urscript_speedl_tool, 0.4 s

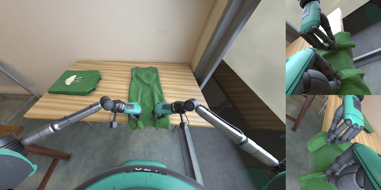R 81 529 273, -17 98 5, -94 -17 28, 0, tips 15 39 125, 22 50 126, 4 50 126, -13 47 121, -27 49 109. L -32 529 272, 16 99 4, -96 16 -21, 0, tips 16 -36 125, 22 -50 126, 4 -48 126, -12 -47 122, -28 -49 109. Base. Head 3 46. Camera 1364, 0 76 65, 100 0 0

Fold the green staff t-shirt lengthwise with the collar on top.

speedl(in_tool([0.001, 0.006, 0.012, -0.05, 0.01, -0.04]), a=5) # right
rq_move(255) # right
set_thumb([0.000, 0.000, 0.000]) # right
set_index([0.000, 0.000, 0.000]) # right
set_middle([0.000, 0.000, 0.000]) # right
set_ring([0.000, 0.000, 0.000]) # right
set_little([0.000, 0.000, 0.000]) # right
speedl(in_tool([0.001, -0.004, 0.013, 0.05, 0.01, 0.03]), a=5) # left
rq_move(255) # left
set_thumb([0.000, 0.000, 0.000]) # left
set_index([0.000, 0.000, 0.000]) # left
set_middle([0.000, 0.000, 0.000]) # left
set_ring([0.000, 0.000, 0.000]) # left
set_little([0.000, 0.000, 0.000]) # left
set_base([0.000, 0.000, 0.000])
set_head([0.00, 0.00])
